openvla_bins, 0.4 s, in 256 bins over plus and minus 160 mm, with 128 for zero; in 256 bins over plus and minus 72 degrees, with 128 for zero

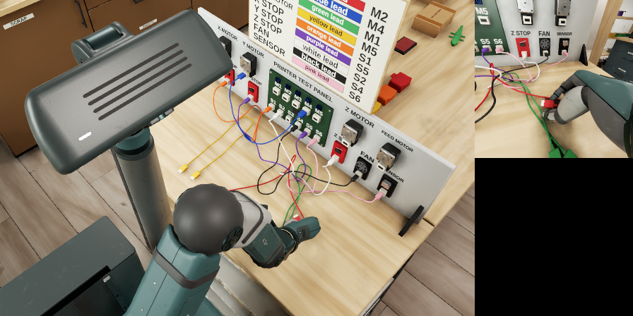R 160 170 1130, -7 1 100, 99 -14 7, 13, tips 15 27 125, 15 67 125, 6 43 73. Base. Camera 1009, -1 -62 -78

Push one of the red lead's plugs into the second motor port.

128 129 130 129 129 124 34 128 128 128 128 128 128 128 128 128 128 128 128
